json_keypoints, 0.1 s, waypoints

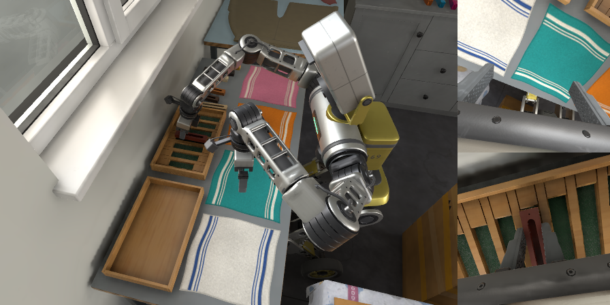R 574 -118 44, 25 -7 -96, -23 -97 1, 24. L 358 187 225, 0 0 -100, 0 -100 0, 110. Base. Camera 393 681 931, 0 -62 -78, -100 0 0
{"right": {"points": [543.1, -109.7, 159.6, 578.5, -96.2, 43.7, 568.6, -138.9, 44.0]}, "left": {"points": [357.6, 187.3, 345.1, 357.7, 122.3, 225.1, 357.7, 252.3, 225.1]}, "base": [0.0, 0.0, 0.000]}

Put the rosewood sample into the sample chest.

{"right": {"points": [542.9, -110.7, 151.7, 575.8, -107.8, 35.9, 571.3, -127.3, 35.8]}, "left": {"points": [357.0, 186.5, 345.7, 357.0, 121.5, 225.7, 357.0, 251.5, 225.7]}, "base": [0.2, 0.0, 0.000]}
